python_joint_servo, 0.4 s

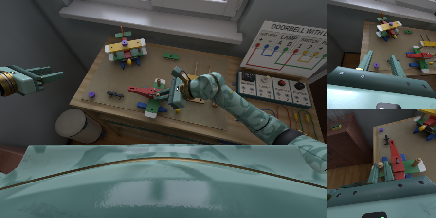R joints 25 29 -49 113 -137 63 -48, 372 22 949, 14 81 -57, 99 -17 1, 14. L joints 102 102 -123 123 -109 17 -5, 420 396 1041, 75 -34 -57, -41 -91 1, 50. Torso joints 405. Base. Camera 104 0 1419, 41 0 -91, 0 -100 0
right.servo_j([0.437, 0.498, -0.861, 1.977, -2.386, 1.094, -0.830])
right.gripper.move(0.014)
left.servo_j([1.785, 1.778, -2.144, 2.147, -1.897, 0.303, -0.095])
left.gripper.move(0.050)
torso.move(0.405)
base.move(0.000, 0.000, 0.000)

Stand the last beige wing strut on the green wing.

right.servo_j([0.386, 0.413, -0.923, 1.887, -2.459, 1.012, -0.830])
right.gripper.move(0.000)
left.servo_j([1.785, 1.778, -2.144, 2.147, -1.896, 0.303, -0.096])
